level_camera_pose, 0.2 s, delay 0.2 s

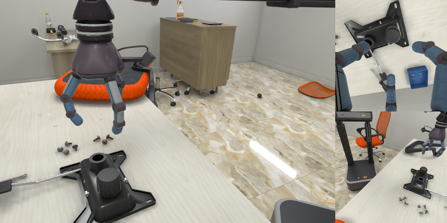R -121 221 413, 0 100 0, -33 0 -94, 82, tips 0 -49 146, 42 24 147, -42 24 147. Camera 452, 1 45 90, 100 -3 0
R470555353500600500467500406082t500500500i500500500m500500500

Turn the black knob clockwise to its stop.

R470562353500600500466500406081i500500499m500500499
